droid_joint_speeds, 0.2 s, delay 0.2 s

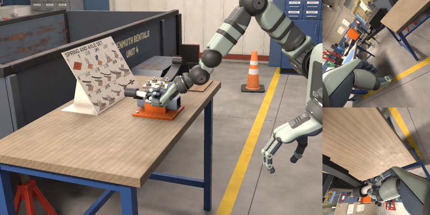R joints 140 -2 2 108 12 31 -130, 644 -259 963, 86 -50 7, 33 46 -82, 6, tips 13 26 104, 13 53 105, 6 37 56, -8 35 49. L joints 168 10 -44 117 -36 -22 -38, 433 381 998, 0 -1 -100, -97 25 0, 40, tips 37 -22 103, 17 -75 105, 6 -75 107, -11 -74 102. Torso joints 635. Base. Camera 794 1048 1388, -14 -93 -34, -99 16 -3

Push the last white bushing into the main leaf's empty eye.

[0.00, 0.03, -0.04, -0.05, -0.09, -0.06, -0.09, 1.00, 0.000, 0.000, 0.000, 0.000, 0.000, 0.000, 0.000, 0.000, 0.000, 0.000, 0.000, 0.000, 0.00, 0.00, 0.00, 0.00, 0.00, 0.00, 0.00, 0.50, 0.000, 0.000, 0.000, 0.000, 0.000, 0.000, 0.000, 0.000, 0.000, 0.000, 0.000, 0.000, 0.000, 0.000, 0.000, 0.00]
